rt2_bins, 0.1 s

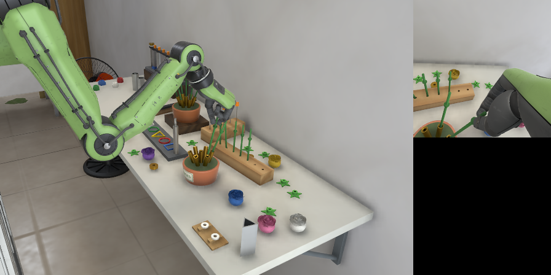R 519 -178 1074, 1 28 -96, 85 -51 -14, 0, tips 15 40 124, 16 55 125, 7 45 63, -10 43 56. Base. Camera 18 -977 1492, 45 77 -45, 87 -50 2

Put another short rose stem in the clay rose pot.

0 128 128 127 128 128 128 255 128 128 128 128 128 128 128 128 128 128 128 128 128 128 128
